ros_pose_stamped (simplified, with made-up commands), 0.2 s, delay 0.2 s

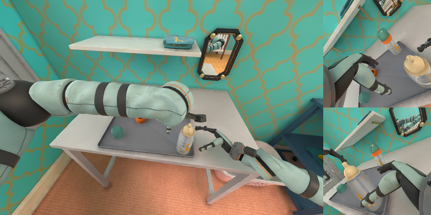R 464 -194 99, 18 95 -26, 98 -19 0, 81, tips 13 -10 103, 18 89 104, 3 90 105. L 497 -63 171, 4 -1 -100, -100 0 -4, 70, tips 12 2 105, 18 -81 106, 3 -81 105. Camera 218 -10 488, 75 -8 -66, -9 -100 2
right_pose: {position: {x: 0.4644, y: -0.1942, z: 0.0985}, orientation: {x: -0.610, y: -0.507, z: -0.470, w: 0.388}}
right_gripper: {position: 0.0806}
right_thumb: {thumb_x: 0.0126, thumb_y: -0.0104, thumb_z: 0.1033}
right_index: {index_x: 0.0178, index_y: 0.0890, index_z: 0.1043}
right_middle: {middle_x: 0.0034, middle_y: 0.0896, middle_z: 0.1053}
left_pose: {position: {x: 0.4975, y: -0.0629, z: 0.1709}, orientation: {x: -0.705, y: 0.709, z: -0.020, w: 0.011}}
left_gripper: {position: 0.0698}
left_thumb: {thumb_x: 0.0124, thumb_y: 0.0015, thumb_z: 0.1048}
left_index: {index_x: 0.0181, index_y: -0.0811, index_z: 0.1055}
left_middle: {middle_x: 0.0033, middle_y: -0.0805, middle_z: 0.1055}

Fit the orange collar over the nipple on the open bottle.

right_pose: {position: {x: 0.4640, y: -0.1945, z: 0.0982}, orientation: {x: -0.610, y: -0.506, z: -0.470, w: 0.388}}
right_thumb: {thumb_x: 0.0126, thumb_y: -0.0103, thumb_z: 0.1033}
left_pose: {position: {x: 0.5466, y: 0.0052, z: 0.1245}, orientation: {x: -0.708, y: 0.706, z: -0.012, w: 0.007}}
left_gripper: {position: 0.0734}
left_thumb: {thumb_x: 0.0124, thumb_y: 0.0039, thumb_z: 0.1047}
left_index: {index_x: 0.0180, index_y: -0.0816, index_z: 0.1053}
left_middle: {middle_x: 0.0033, middle_y: -0.0818, middle_z: 0.1053}
